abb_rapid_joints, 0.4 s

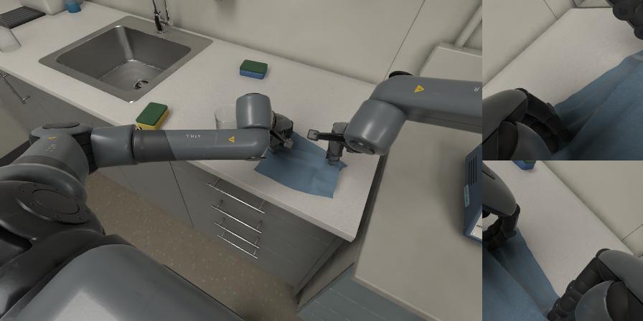R joints 99 38 -103 89 -112 47 -108, 573 37 66, -2 -1 -100, 97 24 -2, 0, tips 15 37 125, 24 47 124, 6 47 125, -14 43 56. L joints 29 59 -50 115 28 -61 57, 578 185 16, 2 -1 -100, -99 11 -2, 27, tips 17 -30 122, 26 -75 125, 6 -74 124, -13 -40 65. Torso joints 717. Camera 114 37 555, 54 31 -79, 50 -87 0
T_ROB_R: MoveAbsJ [99.1,38.2,-102.7,89.1,-111.8,47.4,-107.7], vmax, fine, tool0;
T_ROB_R: g_MoveTo 0.0;
T_ROB_R: Set_thumb [15.4,37.2,124.7];
T_ROB_R: Set_index [23.5,47.5,123.9];
T_ROB_R: Set_middle [5.6,47.3,125.0];
T_ROB_R: Set_ring [-13.6,42.8,56.2];
T_ROB_L: MoveAbsJ [29.2,58.5,-49.8,114.7,27.8,-61.3,57.4], vmax, fine, tool0;
T_ROB_L: g_MoveTo 27.3;
T_ROB_L: Set_thumb [17.4,-30.2,122.1];
T_ROB_L: Set_index [26.0,-74.5,124.7];
T_ROB_L: Set_middle [5.6,-73.5,124.3];
T_ROB_L: Set_ring [-13.2,-40.4,64.5];
Set_torso [717.1];

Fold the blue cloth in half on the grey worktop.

T_ROB_R: MoveAbsJ [99.5,38.4,-102.3,88.9,-110.7,47.4,-109.3], vmax, fine, tool0;
T_ROB_R: Set_thumb [21.0,69.0,110.9];
T_ROB_R: Set_index [22.7,33.9,117.7];
T_ROB_R: Set_middle [5.6,33.7,117.2];
T_ROB_R: Set_ring [-13.4,42.4,56.5];
T_ROB_L: MoveAbsJ [29.3,58.3,-50.2,114.2,28.2,-61.4,57.1], vmax, fine, tool0;
T_ROB_L: g_MoveTo 25.5;
T_ROB_L: Set_thumb [17.7,-30.0,121.8];
T_ROB_L: Set_index [26.0,-70.2,124.7];
T_ROB_L: Set_middle [5.6,-73.3,124.3];
T_ROB_L: Set_ring [-13.1,-40.4,64.8];
